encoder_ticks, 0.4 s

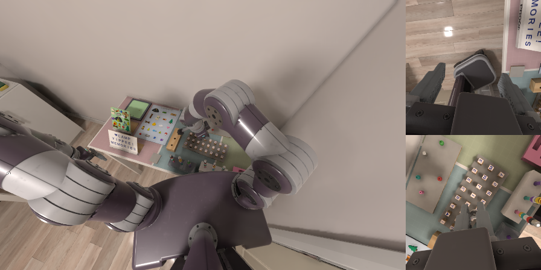R joints -32 4 59 85 -31 42 135, 370 -84 194, 9 -35 -93, -98 -21 -2, 14. L joints 52 12 27 111 0 29 -4, 263 446 234, 0 1 -100, 74 -68 0, 94. Torso joints 775. Base. Camera 7 -8 853, 49 -8 -87, -15 -99 0
1681,2098,2723,3014,1696,2528,3586,14,2635,2184,2351,3316,2046,2383,2002,94,775,0,0,2048

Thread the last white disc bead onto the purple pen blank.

1487,2085,2729,3030,1781,2568,3721,0,2636,2183,2352,3317,2047,2383,2001,94,775,0,0,2048
